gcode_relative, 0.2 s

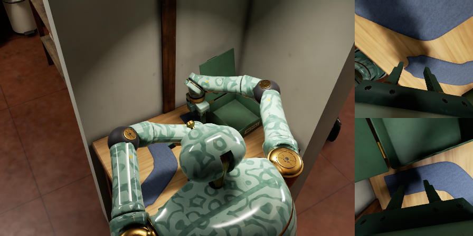R 591 -302 63, -2 -14 -99, -100 -1 2, 49. L 380 -130 61, 1 1 -100, 59 -81 0, 53. Base. Camera -269 352 1221, 57 -36 -74, -52 -85 1

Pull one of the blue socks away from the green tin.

T1 G91 G1 X32.7 Y-1.4 Z-16.7 A0.0 B0.0 C0.0 S37.9
T2 G91 G1 X-2.3 Y-15.4 Z-17.4 A0.0 B-0.1 C-0.3 S37.8
